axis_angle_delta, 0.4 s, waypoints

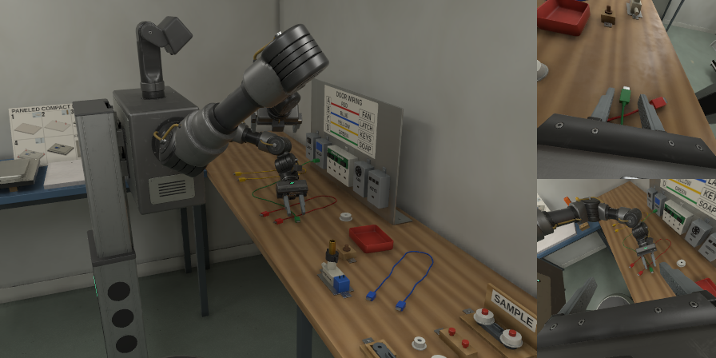R 375 -86 1209, 22 76 -61, 95 -31 -5, 110. L 521 70 851, -19 -79 -57, -97 24 0, 42. Base. Camera -172 -1363 1568, 36 87 -35, 92 -39 -2

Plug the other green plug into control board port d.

right position: 0.0 0.1 0.0
left position: -0.1 -0.8 -1.4; rotation: 0.09 -0.20 -0.98 0.4
base: 0.0 0.0 -0.1
